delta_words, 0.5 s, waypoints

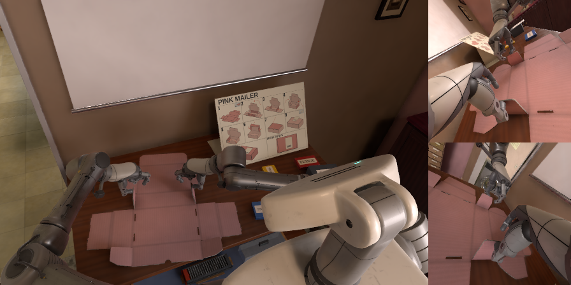R -39 917 745, -21 98 6, -93 -22 28, 18, tips 16 30 122, 17 81 123, 6 47 80, -10 44 71. L -223 917 720, 19 97 12, -81 23 -54, 22, tips 16 -26 122, 17 -80 124, 6 -47 80, -11 -43 71. Base. Camera 1745, 4 68 73, 100 -6 0

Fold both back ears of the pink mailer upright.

R left 41 down 45 near 3 tipaway 1 cw 7 tipleft 2 open 7t499492500i500500500m500500499r500500500 L right 41 down 45 away 8 tipaway 1 ccw 7 tipright 1 open 4t500503500i500500500m500500500r500500500 B500500500
